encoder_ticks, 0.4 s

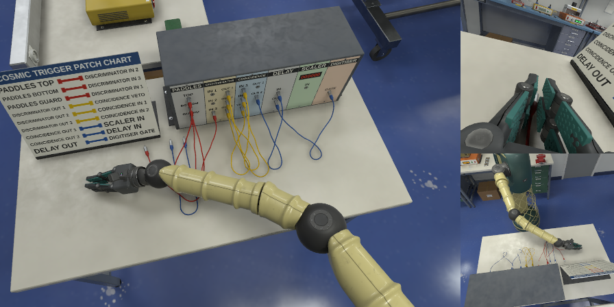R joints 77 18 84 46 -16 -20 98, 1127 -2 35, 62 71 -34, 75 -66 0, 11. Torso joints 680. Camera 594 -68 989, 31 -31 -90, -67 -74 2
2922,2257,3002,2567,1866,1820,3159,11,680

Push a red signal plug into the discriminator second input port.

3037,2359,2851,2828,1906,2070,3281,0,680
